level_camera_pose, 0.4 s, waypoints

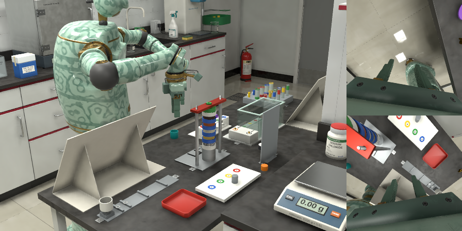R -5 514 1419, 0 100 1, 18 1 -98, 38. L 26 721 2169, 1 100 0, 14 0 -99, 55. Base. Camera 794, -1 35 94, 100 3 0
R499629605500600501518501402038 L507680792501600500514500401055 B500500500

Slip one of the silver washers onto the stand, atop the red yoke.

R485641587500600501489501401034
